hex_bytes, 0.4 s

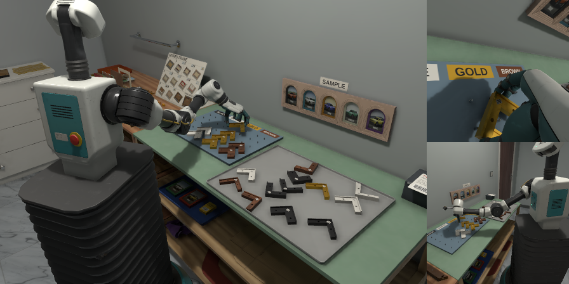R 74 695 1466, 3 100 0, 100 -3 -5, 69, tips 15 5 124, 23 89 125, 6 89 125, -10 43 56, -22 42 51. Base. Camera 754, -3 47 88, 100 6 0

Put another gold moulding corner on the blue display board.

8267AE85B8117E887B706800800800800800800800800800800800800800800800800800800
